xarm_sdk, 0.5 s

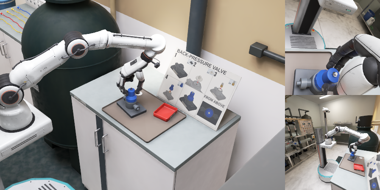R 603 -232 978, 0 -3 -100, -76 66 -2, 37, tips 22 38 176, 33 96 178, 9 95 178, -14 57 94, -31 56 84. Camera -477 -1286 2055, 60 54 -59, 68 -73 2
arm.set_servo_cartesian([603.2, -231.8, 978.3, -179.1, -1.5, -131.0])
arm.set_gripper_position(228)
arm.move_thumb(21.7, 37.6, 176.3)
arm.move_index(33.2, 95.6, 177.9)
arm.move_middle(9.1, 95.3, 177.7)
arm.move_ring(-13.8, 57.0, 93.8)
arm.move_little(-30.7, 55.5, 84.3)

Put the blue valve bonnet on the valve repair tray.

arm.set_servo_cartesian([602.7, -232.4, 979.1, -179.2, -0.5, -151.2])
arm.set_gripper_position(89)
arm.move_thumb(23.1, 52.7, 173.4)
arm.move_index(33.0, 88.1, 176.1)
arm.move_middle(8.6, 87.3, 175.5)
arm.move_ring(-13.8, 57.0, 86.5)
arm.move_little(-29.1, 57.3, 78.1)
